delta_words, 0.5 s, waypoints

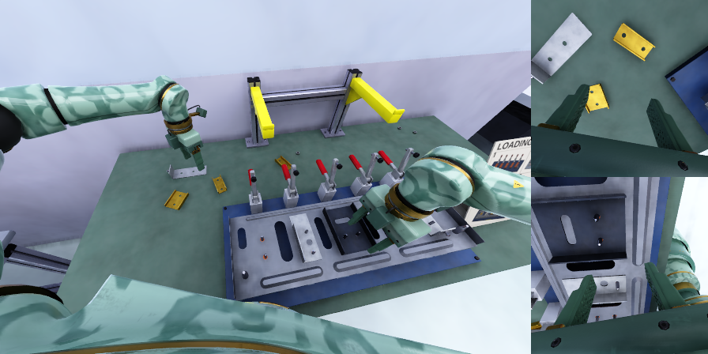R 234 418 153, -18 98 -8, 36 0 -93, 62. L -238 429 403, -1 100 -10, 73 -6 -68, 72. Base. Head 10 52. Camera 591, 0 79 62, 100 0 0

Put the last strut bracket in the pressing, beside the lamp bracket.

R right 0 L left 144 down 80 away 68 tipaway 5 cw 34 tipright 2
